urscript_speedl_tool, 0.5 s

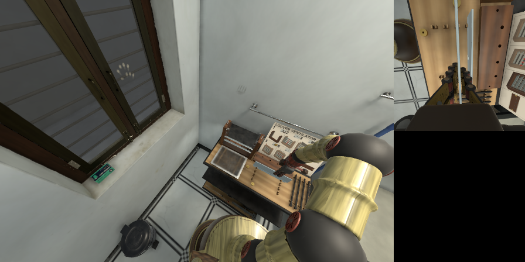R 564 901 357, 4 100 6, 55 -7 83, 5. Base. Camera 1053, 0 77 64, 100 0 0

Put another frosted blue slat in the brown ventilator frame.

speedl(in_tool([0.191, -0.041, -0.165, -0.64, 0.04, -0.01]), a=5)
rq_move(255)
set_base([0.000, 0.000, 0.000])
